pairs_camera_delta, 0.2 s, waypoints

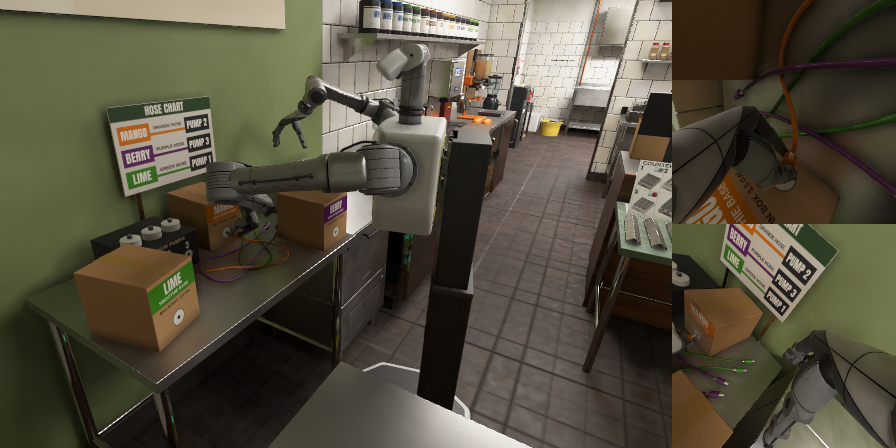R -188 -322 1618, -1 91 41, -96 -13 25, 104, tips 9 -10 133, 25 112 135, 7 113 135, -11 113 131. L -384 38 1511, -75 55 37, -54 -20 -82, 7, tips 16 -33 135, 17 -64 136, 7 -49 67, -11 -46 60. Base. Camera 709, 2 -91 -41

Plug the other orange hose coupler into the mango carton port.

R: position x=+0 y=+0 z=+0 | L: position x=-6 y=-2 z=+4 grip=-7 thumb thumb_x=+3 thumb_y=-19 thumb_z=-5 index index_x=+3 index_y=+18 index_z=-6 middle middle_x=+0 middle_y=+1 middle_z=+1 ring ring_x=+0 ring_y=-1 ring_z=+0 | base forward=+0 left=+0 turn_left=+0.0
